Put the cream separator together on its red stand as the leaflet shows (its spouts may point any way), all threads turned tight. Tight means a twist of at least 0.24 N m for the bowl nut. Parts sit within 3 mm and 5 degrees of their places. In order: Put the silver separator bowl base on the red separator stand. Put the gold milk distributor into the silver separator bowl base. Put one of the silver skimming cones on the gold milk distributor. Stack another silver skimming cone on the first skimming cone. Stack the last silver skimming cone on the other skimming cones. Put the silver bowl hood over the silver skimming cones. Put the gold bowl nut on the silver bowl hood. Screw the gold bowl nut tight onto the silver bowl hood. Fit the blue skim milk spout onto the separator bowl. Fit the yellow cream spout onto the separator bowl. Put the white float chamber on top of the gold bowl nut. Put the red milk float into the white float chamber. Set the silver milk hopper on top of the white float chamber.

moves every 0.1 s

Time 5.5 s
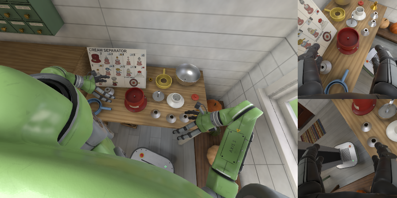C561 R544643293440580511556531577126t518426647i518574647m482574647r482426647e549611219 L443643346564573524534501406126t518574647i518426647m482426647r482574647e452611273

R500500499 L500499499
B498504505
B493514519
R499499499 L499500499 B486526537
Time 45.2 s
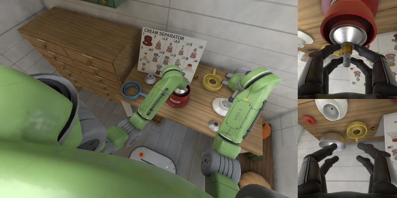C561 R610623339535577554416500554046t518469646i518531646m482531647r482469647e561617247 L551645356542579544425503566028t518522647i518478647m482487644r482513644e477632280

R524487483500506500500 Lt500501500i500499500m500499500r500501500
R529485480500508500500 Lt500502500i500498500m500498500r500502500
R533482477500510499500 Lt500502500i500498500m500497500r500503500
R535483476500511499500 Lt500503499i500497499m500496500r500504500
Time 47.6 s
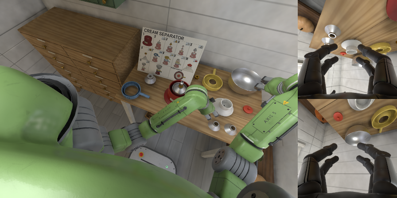C561 R636611322547576544431500572046t518469646i518531646m482531647r482469647e570612248 L584648314560579514477500597047t518532647i518469647m482469647r482531647e484632275

L529527474500513499500
L525524478500511499500
L519520484500508500500
L514516489500505500500
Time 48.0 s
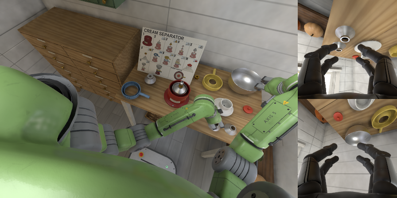C561 R636611322547576544431500572046t518469646i518531646m482531647r482469647e569612248 L595659304561579505492500600047t518532647i518469647m482469647r482531647e488632274

L507509494
hold
L498500500500500499500
hold
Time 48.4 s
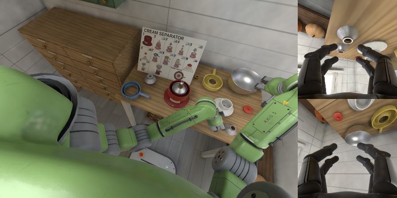C561 R636611322547576544431500572046t518469646i518531646m482531647r482469647e569612248 L597661303561579504494500600047t518532647i518469647m482469647r482531647e489632274

L499499500
hold
hold
L504506500
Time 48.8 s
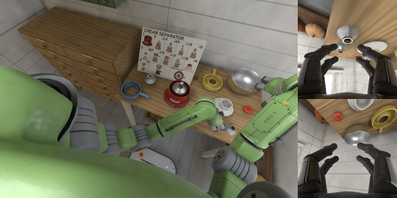C561 R636611322547576544431500572046t518469646i518531646m482531647r482469647e570612248 L597661303562579504494500600047t518532647i518469647m482469647r482531647e489632274

L509513500
L512517500
L513516500
L511514500
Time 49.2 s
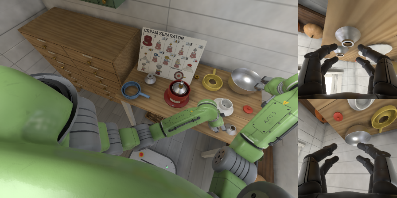C561 R636611322547576544431500572046t518469646i518531646m482531647r482469647e569612248 L602668303561579503494500600047t518532647i518469647m482469647r482531647e492632275

L508511501
L504506500
hold
hold
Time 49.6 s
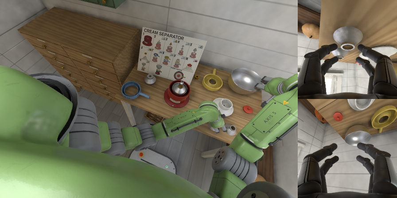C561 R636611322547576544431500572046t518469646i518531646m482531647r482469647e569612248 L605671303561579503494500600047t518532647i518469647m482469647r482531647e494632275

L499499500
Lt500497500i500503500m500503500r500497500
Lt500492500i500509500m500509500r500491500
Lt500488500i500512500m500512500r500488500
Lt500497500i500502500m500502500r500498500
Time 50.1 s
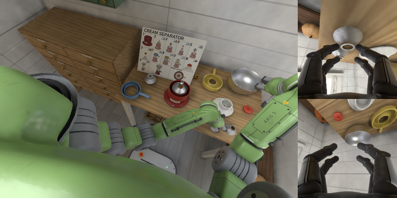C561 R636611322547576544431500572046t518469646i518531646m482531647r482469647e569612248 L605671303562579504494500600034t518525647i518475647m482476647r482525647e494632275

Lt500495499i500508498m500508498r500492498
Lt500491496i500515494m500513495r500487495
L499497500t500484495i500522492m500521492r500479492
L498490500i500520493
